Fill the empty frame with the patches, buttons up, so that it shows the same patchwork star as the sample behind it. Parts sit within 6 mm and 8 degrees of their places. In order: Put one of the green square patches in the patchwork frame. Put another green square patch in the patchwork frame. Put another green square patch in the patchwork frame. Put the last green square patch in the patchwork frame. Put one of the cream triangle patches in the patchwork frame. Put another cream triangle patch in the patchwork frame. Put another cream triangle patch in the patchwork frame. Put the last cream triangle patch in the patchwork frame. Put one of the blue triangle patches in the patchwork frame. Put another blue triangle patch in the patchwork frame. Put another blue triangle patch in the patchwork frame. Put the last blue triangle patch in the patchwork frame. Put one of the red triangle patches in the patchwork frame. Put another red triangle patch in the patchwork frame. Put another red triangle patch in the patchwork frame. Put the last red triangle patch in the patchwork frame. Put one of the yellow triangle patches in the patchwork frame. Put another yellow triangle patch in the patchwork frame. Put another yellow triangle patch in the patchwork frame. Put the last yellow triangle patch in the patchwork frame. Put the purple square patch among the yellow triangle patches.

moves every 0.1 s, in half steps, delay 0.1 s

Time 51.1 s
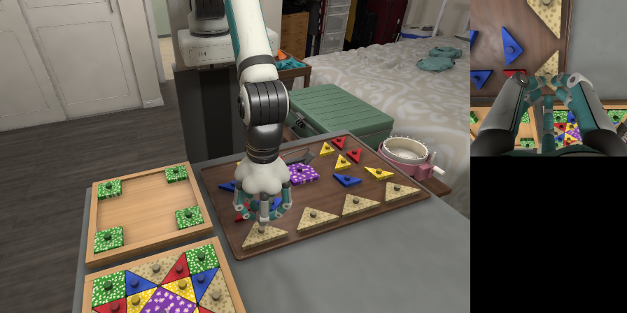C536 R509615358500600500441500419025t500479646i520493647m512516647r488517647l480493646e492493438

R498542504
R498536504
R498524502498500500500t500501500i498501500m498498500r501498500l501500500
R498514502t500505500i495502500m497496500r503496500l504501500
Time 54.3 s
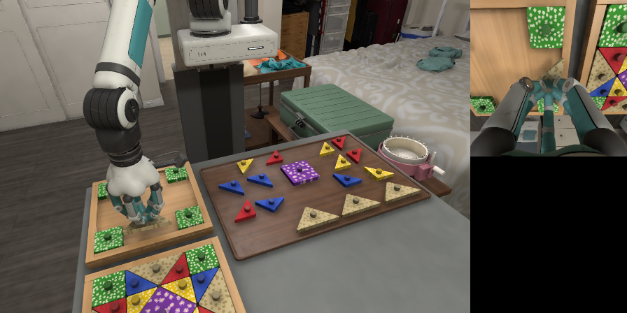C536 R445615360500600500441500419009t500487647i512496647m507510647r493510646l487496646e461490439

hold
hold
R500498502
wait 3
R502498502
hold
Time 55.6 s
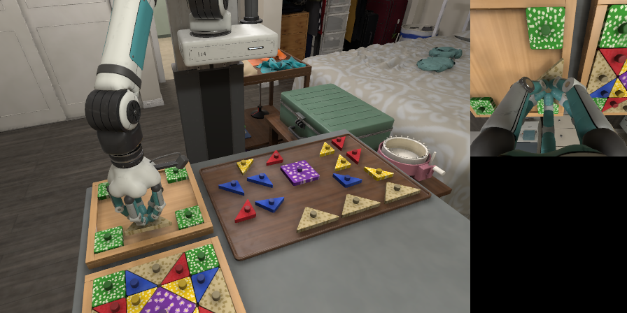C536 R446617360500600500441500419009t500487647i512496647m507510647r493510646l487496646e461491439

R500522502
R502518500
R502512496t499504498i495502497m497495497r503495497l504501498
R502508498t500501499i498501499m499498499r501498499l501500499
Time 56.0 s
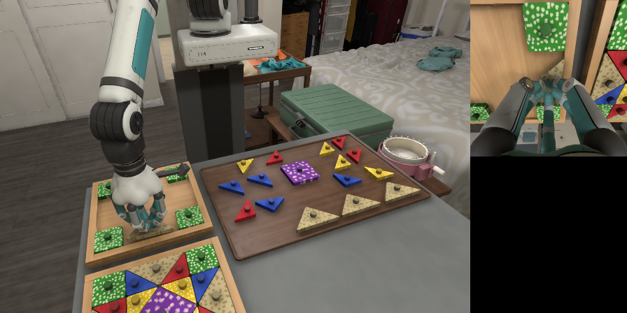C536 R446621360500600500441500419009t500487647i512496647m507510647r493510646l487496646e461494437

R500504500t500499500i501500500m500501500r500501500l499500500
R500500500m500501500
Rt500499500i501500500m500501500r499501500l499500500
Rt500499500i501500500m501501500
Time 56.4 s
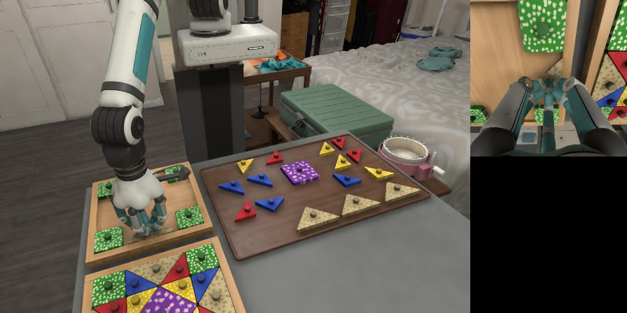C536 R446623359500600500441500419012t500486647i513496647m508511647r492511647l486496647e461495437

Rt500497500i503499500m502503500r498502500l497499500
Rt500496500i504499500r498503500l497499500
Ri503499500m502503500
Rl499499500
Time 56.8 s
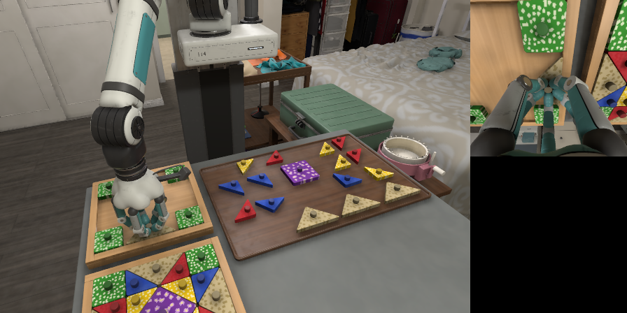C536 R446623359500600500441500419017t500482647i516495647m509514647r490513647l483495647e461495437

R500488502m501501500
R500478502
R504466504t500501500
R510460504t500499500i501500500m501501500r499501500l499500500
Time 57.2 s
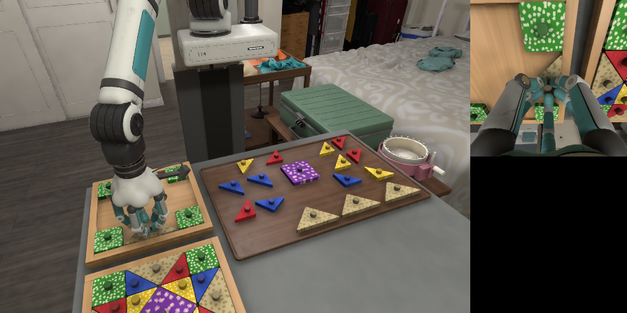C536 R446620359500600500441500419020t500481647i517494647m510515647r490514647l483494647e461492438

R530462503t500497500i503499500m502502500r498503500l497499500
R554474508
R582486511
R604494512
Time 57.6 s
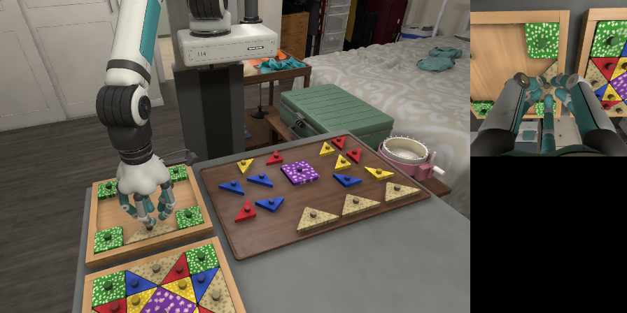C536 R455613360500600500441500419025t500479647i519494647m512516647r488516647l481494646e467486440

R616498512
R618498512
R618498514
R618498514
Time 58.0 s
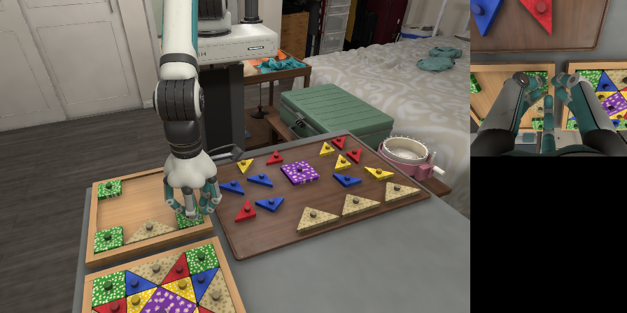C536 R480613363499600500441499419026t500479647i520494647m512517647r488517647l480493647e480484441

R618498514
R618498514
R616498512
R616498512
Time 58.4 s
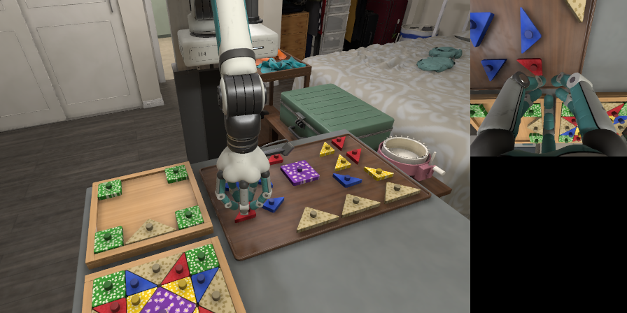C536 R503613365499600500441499419026t500479647i520494647m512517647r488517647l480493647e490484442

R616500512
R612500514
R596498511
R576498509
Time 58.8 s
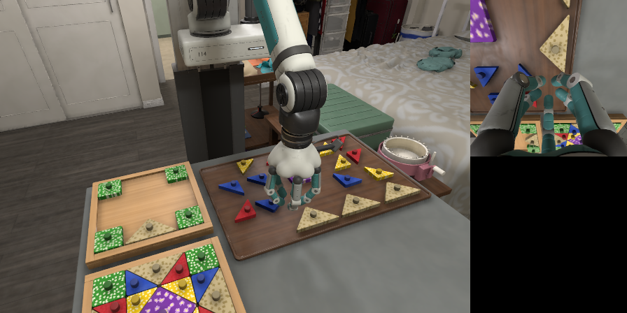C536 R532613368499600500441499419026t500479647i520494647m512517647r488517647l480493647e505488444

R546498506
R522500505
hold
hold
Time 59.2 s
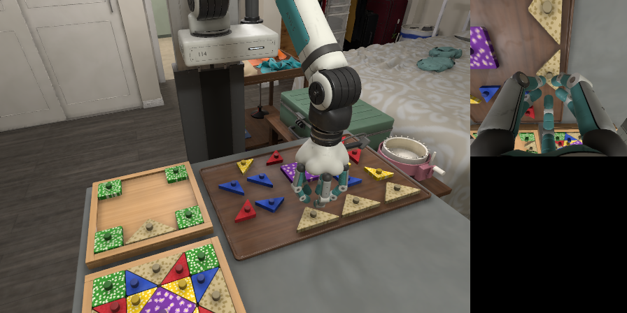C536 R541613369499600500441499419026t500479647i520494647m512517647r488517647l480493647e508490445

hold
hold
hold
R496498500
hold
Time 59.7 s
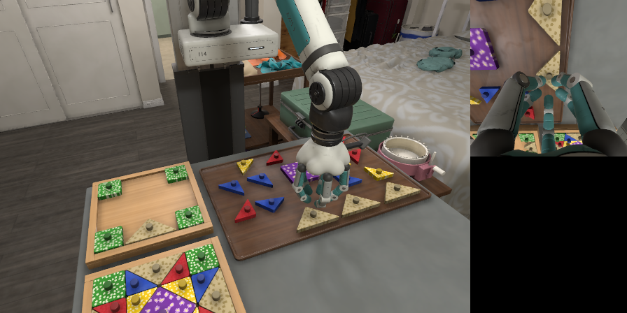C536 R541613369500600500441500419026t500479647i520494647m512517647r488517647l480493647e508490445

hold
hold
R498512500
R498526500
R498538500
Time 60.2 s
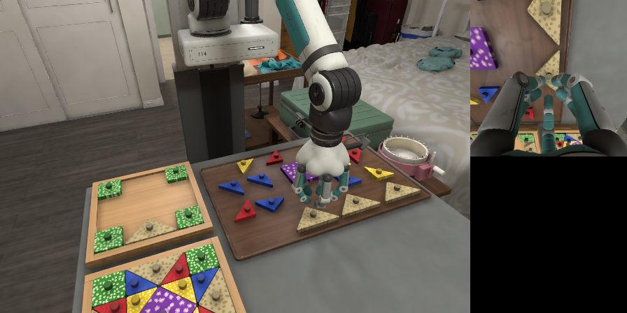C536 R541614369500600500441500419026t500479647i520494647m512517647r488517647l480493647e508491444

R498542500
R498536500
R498526502t500503500i497501500m498498500r501498500l501501500
R498514502t500506500i494502500m497495500r503496500l505502500
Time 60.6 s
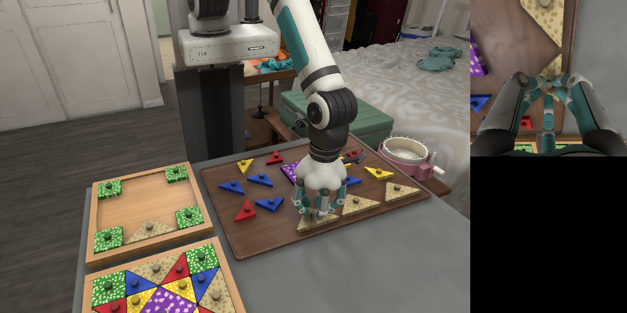C536 R541624368500600500441500419026t500479647i520494647m512517647r488517647l480493647e509497441

R498506502t500506500m496495500r503496500
Rt500506500i494502500m496495500r503495500l505501500
Rt500506499i494502499m496495499r504495499l505501499
Rt500506499i494502499m496495499r504495499l505501499
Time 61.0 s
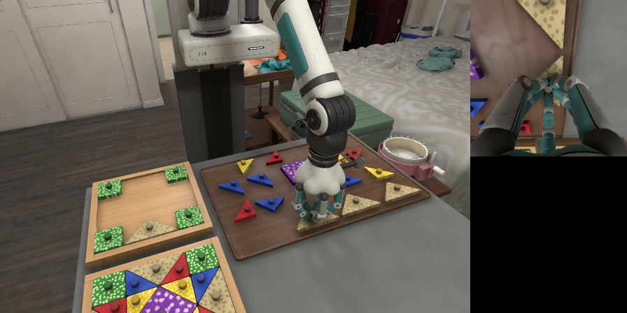C536 R541626369500600500441500419015t500485647i515495647m509512647r490513647l484495647e509498441

Rt500501499i498501499m499499499r502497500l505502500
Rt500503498i496501498m498496498r502497498l502501499
Rt500507496i491503495m495492495r505493495l506502496
Rt500506497i492502496m495493496r504495496l504501496
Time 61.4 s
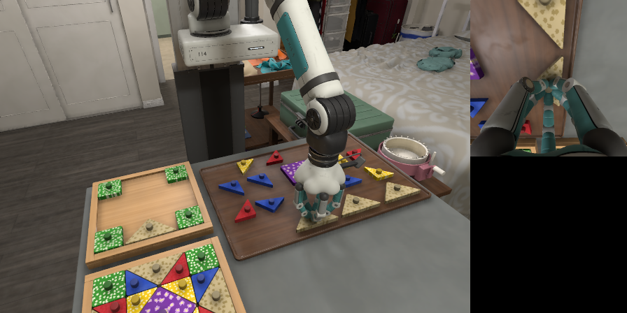C536 R541626369500600500441500419011t500487647i513496648m508511648r492511647l487496647e509498441

R498484502i493502496m496494496
R498468502
R494452502500498500500
R488444504500492500500
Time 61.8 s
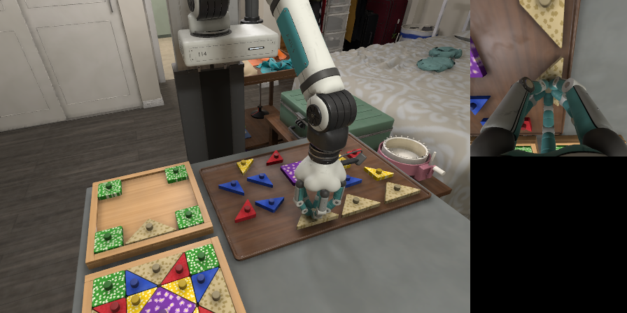C536 R541621369500600500442500419010t500487647i512496647m507510647r492510647l487495646e508494443

R470448509500474500500
R445462516502458500500
R417478523502450500500i493502496m496494496l505502497
R395492528500446500500t500506497i492502496m496493496r505494496l506502497
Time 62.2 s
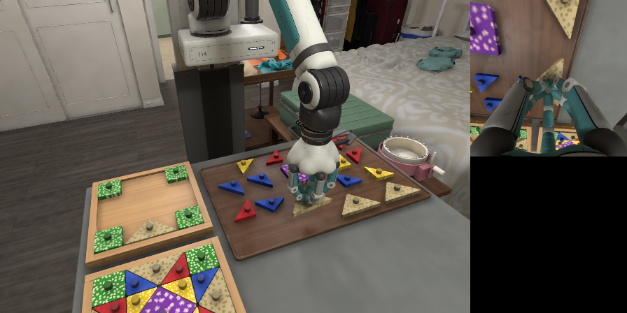C536 R532612371500600500462500408009t500487647i512496647m507510647r492510647l487495646e502484446

R385498530500444500500l507502497
R383498532500442500500
R383498532500442500500i491503495m495492495
R383498532500444500500
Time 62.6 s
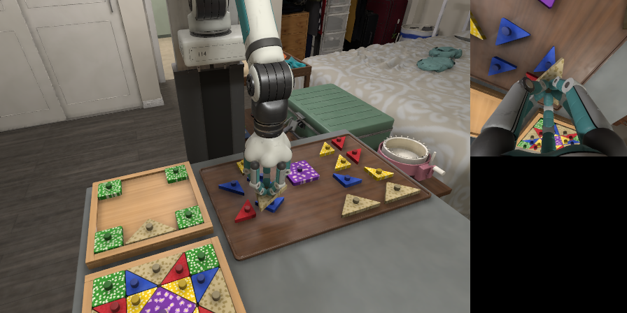C536 R510612376500600500498500400009t500488647i512496647m507510647r492510647l487496646e493477448

R381498532500444500500
R381500534500442502500
R383502532500442502500
R387506530500444502500
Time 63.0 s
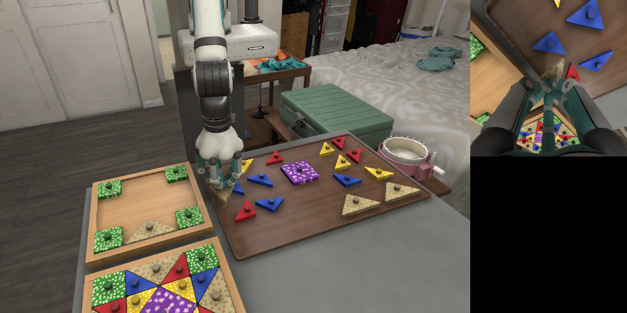C536 R484612383501600500540499409009t500488647i512496647m507510647r492510647l487496646e480472450

R403510529502444502500
R423512523502448502500
R451512514500462500500
R476508507500478500500
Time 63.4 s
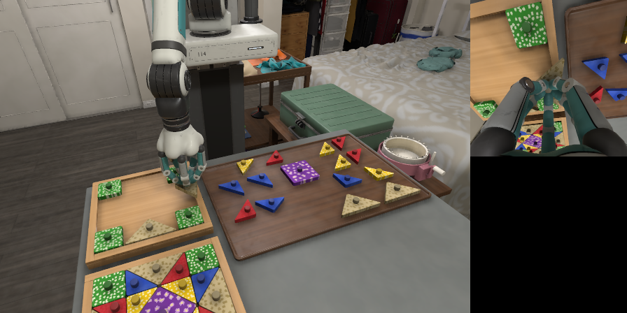C536 R462614389500600500576500435009t500488647i512496647m507510647r492510646l487496646e468471451

R492502504500490502500
R498498502
hold
hold
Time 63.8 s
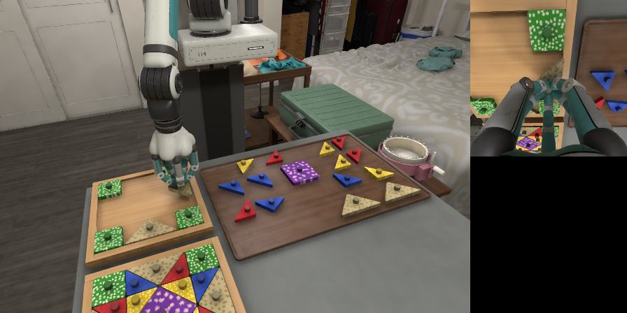C536 R460615390500600500581500441009t500488647i512496647m507510647r492510646l487496646e467471451

hold
hold
R502500502
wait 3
R500506502
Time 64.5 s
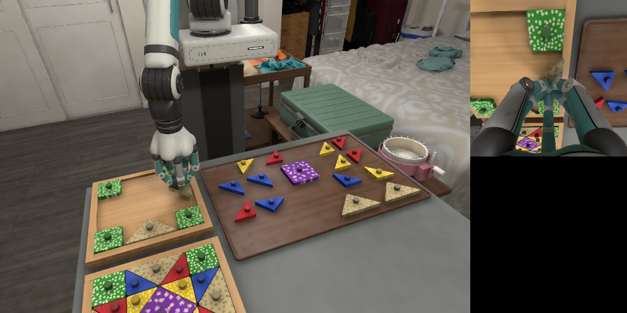C536 R460615390500600500580500441009t500488647i512496647m507510647r492510646l487496646e468471451

R500516502
R500522500
R500522500
R502518504
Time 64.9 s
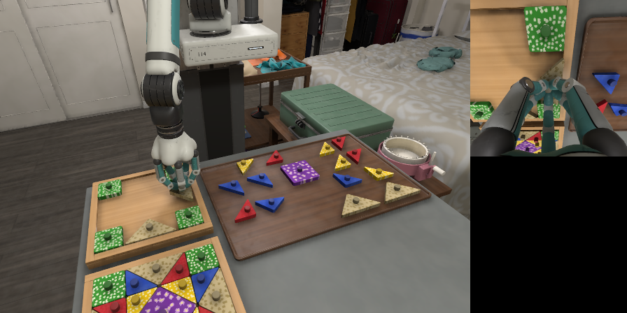C536 R460620390500600500580500441009t500488647i512496647m507510647r492510646l487496646e467474448

R504514504t500504498i493502496m497494497r504496497l505502497
R504510504t500501499i498501499m499498499r501499499l502501499
R502504502t500499500i501500500m500501500r500501500l499500500
R500500502
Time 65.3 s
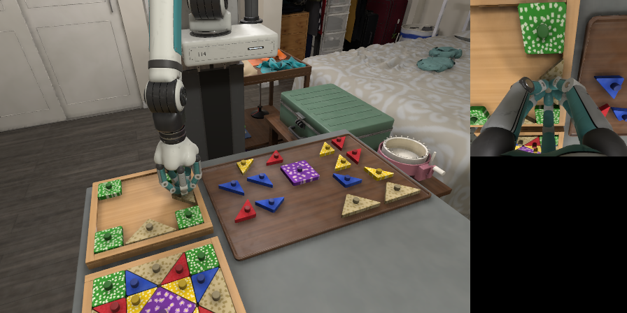C536 R461622390500600500580500441010t500487647i512496647m507511647r492511647l487496646e468475447

Rt500499500i501500500m501501500r499501500
Ri501500500l499499500
Rt500497500i503499500m502502500r498502500l497499500
Rt500496500i504499500m502503500r498503500l496498500
Rl497499500
R500496502i502499500
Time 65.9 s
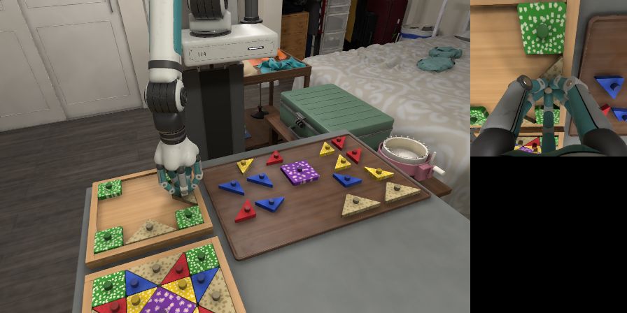C536 R461623390500600500580500441018t500483647i516495647m509513647r490513647l483494646e468476447

R500488502l500500501
R500478502500498500500
R502468502500496500500
R510460500500492500500t500499500i501500500m501501500r500501500l500500499
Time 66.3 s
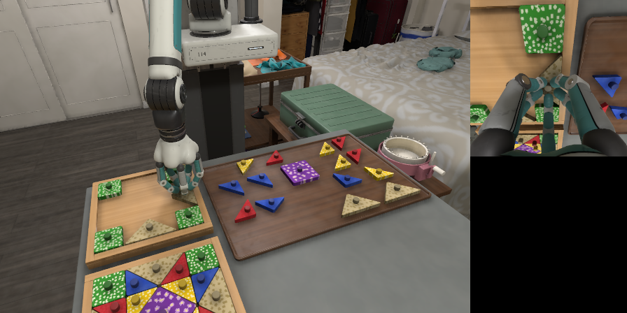C536 R461620390500600500581500441020t500482647i517494647m510515647r489515647l482494647e468473449

R534464499500482500500t500497500i503499500m502502500r499502500l498500500
R562474500500470500500
R594486501500462500500
R618494502500458498500r499501500
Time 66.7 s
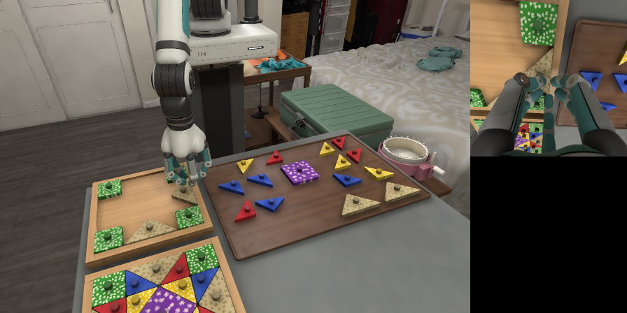C536 R471613390500600500590500456024t500479647i519494647m512516647r488516647l481494647e475469452

R630498503500458498500
R634498501500460500500
R634498501500458500500
R634498501500458498500
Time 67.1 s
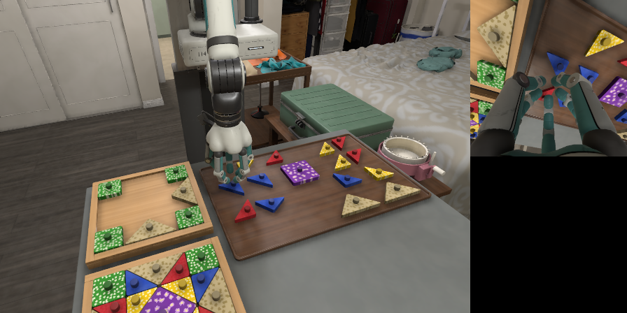C536 R500613390499600500599501486025t500479647i520494647m512517647r488517647l481494647e490471452

R634498501500460498500
R632498501500460498500
R632498501500458498500
R632498501500458498500
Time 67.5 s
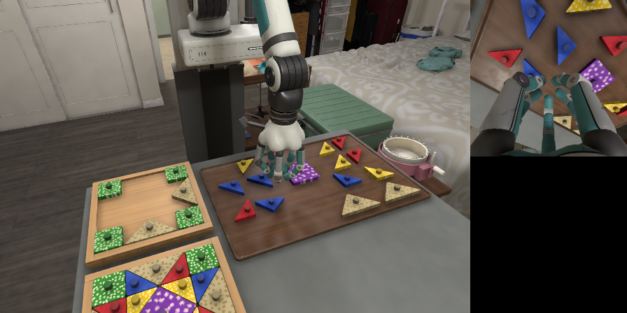C536 R530613390499600501598501518026t500479647i520494647m512517647r488517647l481494647e505475453

R632498501500458498500
R632498501500458498500
R634498501500460498500
R632498501500460498500
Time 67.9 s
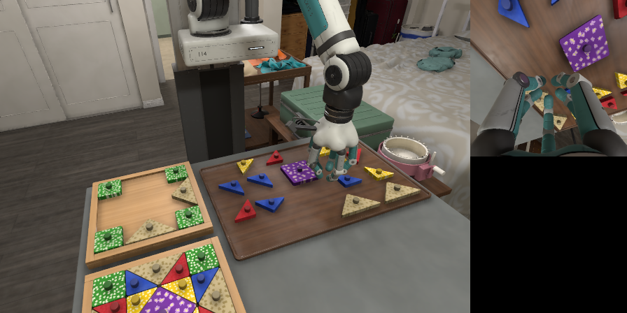C536 R556613390499600501589501545026t500479647i520493647m512517647r488517647l481494647e516482454

R630498501498458498500
R626498500498458498500
R610498500500460498500
R586500501500464498500
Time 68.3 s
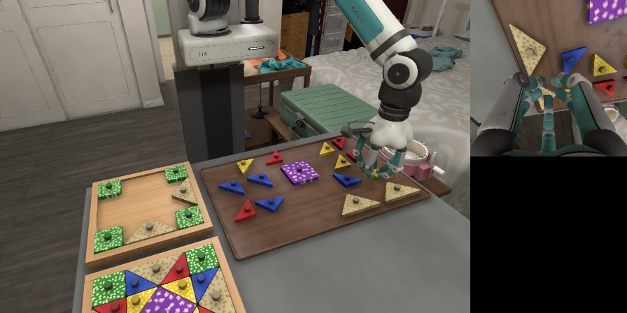C536 R589613390499600500568500573026t500479647i520494647m512517647r488517647l481494647e532499456

R554500500500474498500
R526498501500484498500
hold
R500496502498498498500
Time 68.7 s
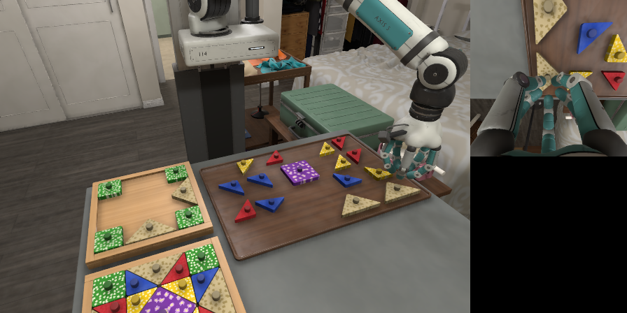C536 R600613390499600501554500584026t500479647i520493647m512517647r488517647l481494647e535506456

hold
hold
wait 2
R496496500
R494496500
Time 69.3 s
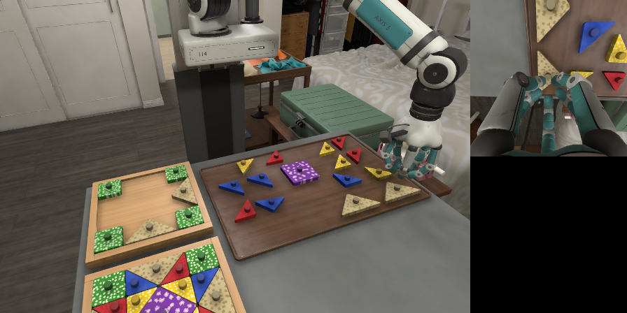C536 R600613390500600500554500584026t500479647i520493647m512517647r488517647l481494647e535505456

hold
hold
hold
R498512502
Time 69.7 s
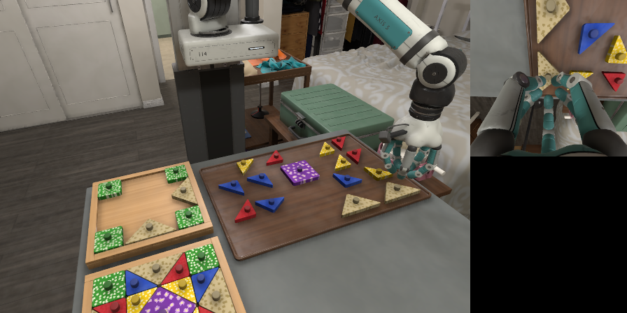C536 R599613390500600500554500584026t500479647i520493647m512517647r488517647l481494647e535505456

R500528500
R500540500
R500542500
R498534500
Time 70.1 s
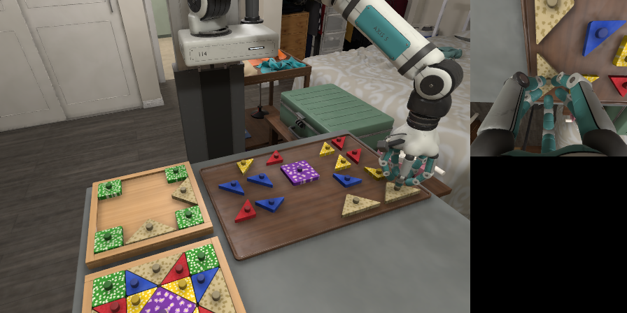C536 R600620390500600500554500584026t500479647i520493647m512517647r488517647l481494647e536509455

R498526502t500503500i497501500m498497500r501498500l503501500
R498514502500500500500t500506500i494502500m496495500r503496500l506502500
R498506502r503496500
Rt500506499i494502499m496494499r504496499l506502499
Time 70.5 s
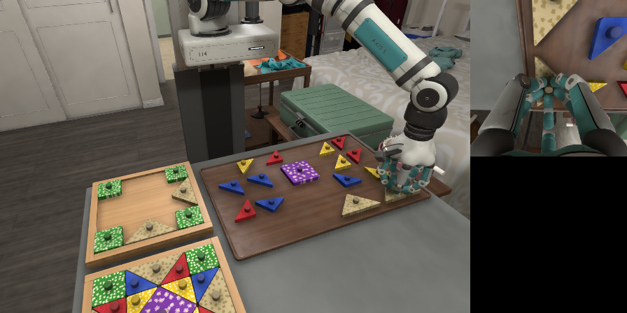C536 R600626389500600500554500584019t500483647i517495647m510514648r489515647l484495647e537515454

Rt500506499i494502499m496494499r504495499l506502499
Rt500505500i494502500m497496500r503496500l504501500
Rt500501500i499500499m498498499r500499500l502500499
Rt500503497i494502496m495493495r503496497l507502496
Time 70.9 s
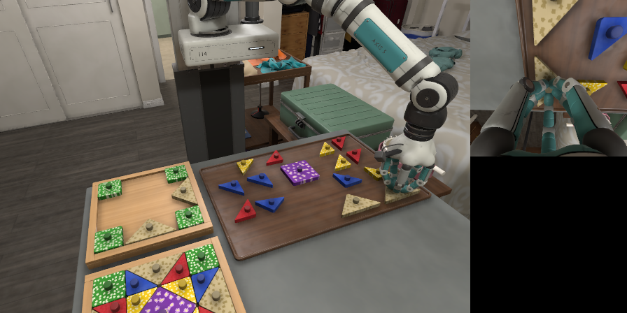C536 R600626389500600500554500584011t500487648i513496648m508511649r492512648l487496648e537515454

Rt500506496i491503494m494491493r505493495l510503494
Ri492503495r505494495
Rt500505497r504495496l509503495
R498490502
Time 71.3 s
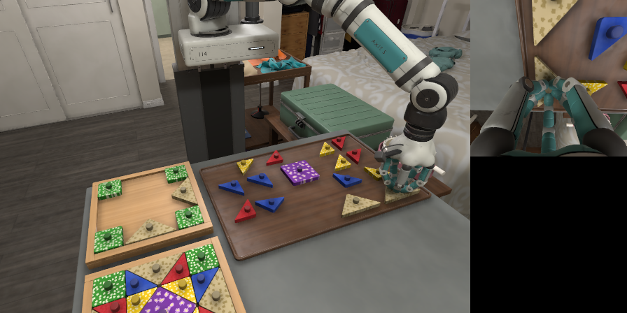C536 R600626390500600500554500584010t500487646i512496647m507510647r492511646l488496647e537515454

R498476502m495493495
R496458502500502500500
R492444502500506500500
R476444503500518500500
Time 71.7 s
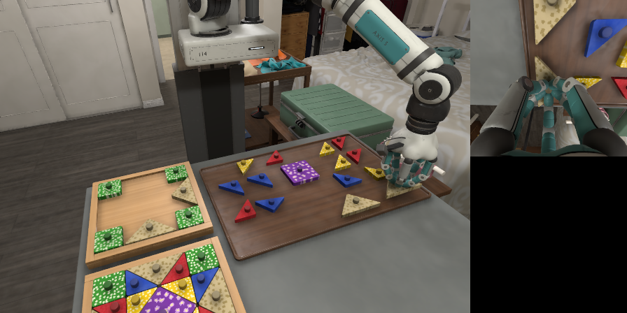C536 R599618390500600500556500583010t500487646i512496646m507510647r492511646l488496647e536509455

R454454504500538500500
R426470507500552500500
R400486511500558500500
R382494512500562500500
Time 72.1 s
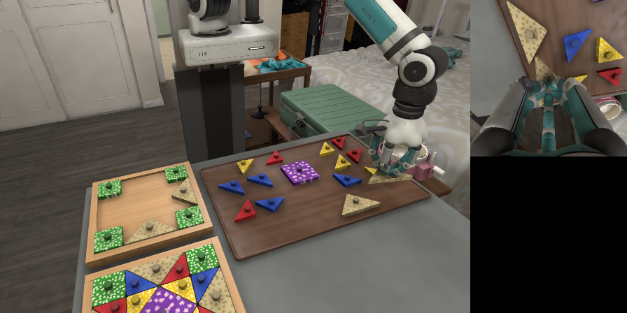C536 R584612391500600500581500559010t500487646i512496646m507510647r492511646l488496647e528492456

R376498512500562500500
R374498512502562500500
R373498514502562500500
R373498514500560502500
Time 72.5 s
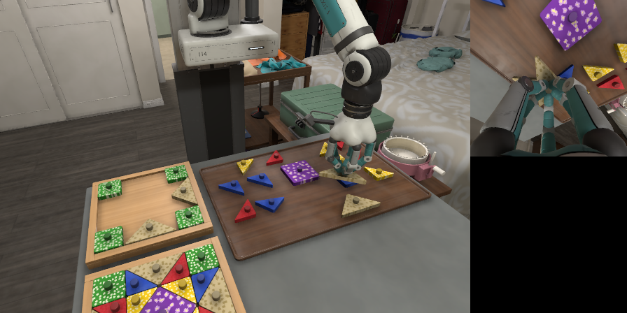C536 R560612393501600500598499520010t500487646i512496646m507510647r492511646l488496647e519482456

R374498512500560502500
R374498512500562500500
R374498512500562500500
R373498514500560502500
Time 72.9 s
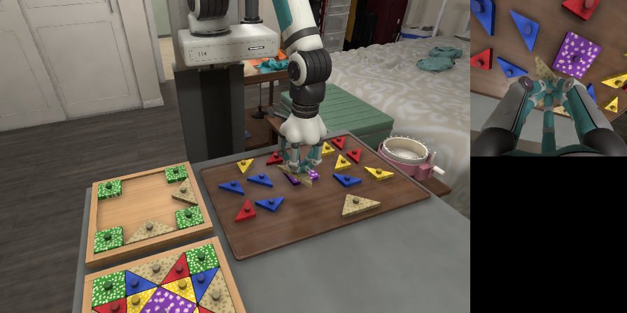C536 R529612395501600500595499468010t500487646i512496646m507510647r492511646l488496647e502471456

R376498512502560502500
R376498512502562500500
R373498514500562500500
R373496514500562502500
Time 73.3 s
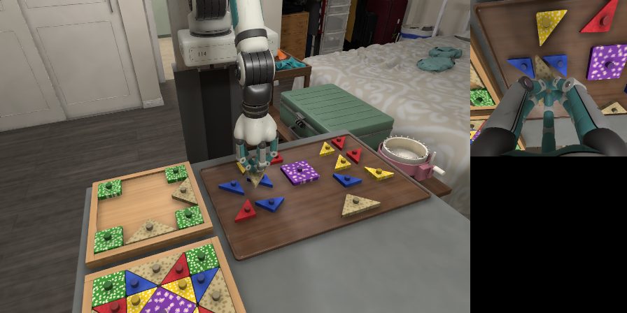C536 R501612398501600500569499428010t500487646i512496646m507510647r492511646l488496647e489466456

R374498512500562502500
R374498510500560502500
R375498514500560502500i493501496m495494496
R375498514500562502500
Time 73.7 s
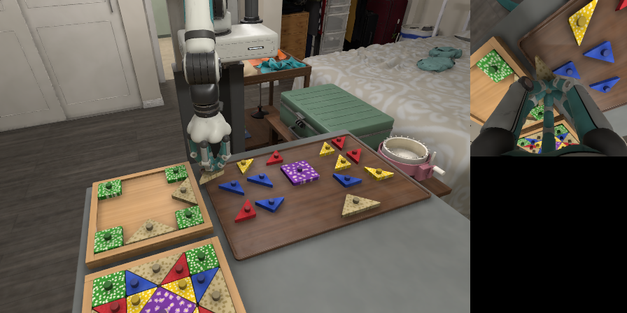C536 R474612400500600500529500404010t500487646i512496646m507510647r492511646l488496647e475464457

R375500514500562500500
R376502512500560500500
R376504512500560502500
R388508512502562502500
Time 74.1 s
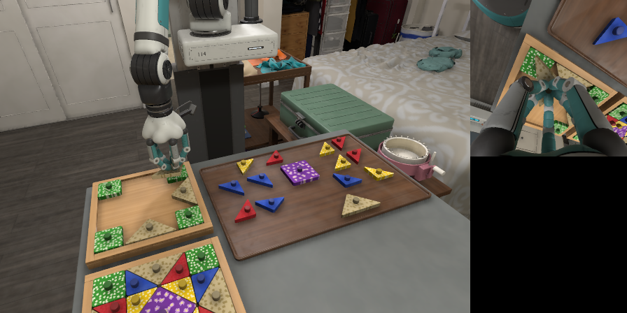C536 R446612403501600500482500402010t500487646i512496646m507510647r492511646l488496647e460465458

R406510511500560502500
R434512506500548502500
R464510505500532502500
R484504503500516502500
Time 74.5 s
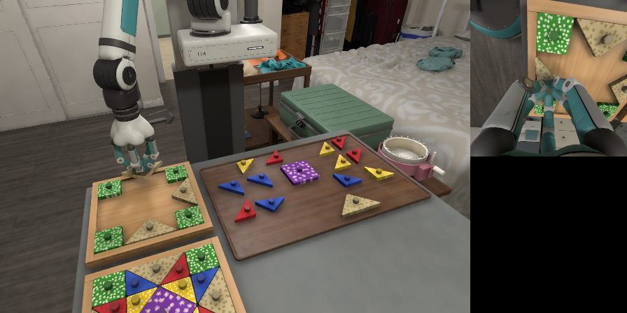C536 R431615404500600500450500413010t500487646i512496646m507510647r492511646l488496647e453468458

R496500502500506500500
hold
hold
hold
hold
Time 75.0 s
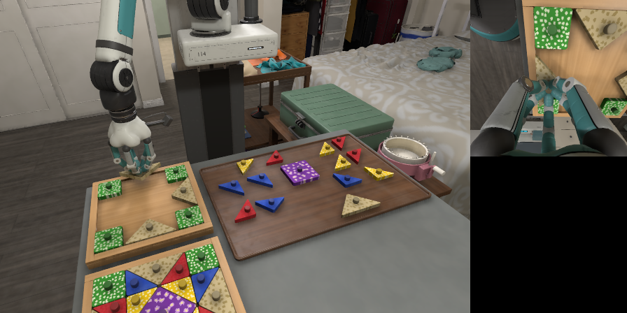C536 R430615404500600500446500416010t500487646i512496646m507510647r492511646l488496647e452469457

hold
R502498502
R504498502
hold
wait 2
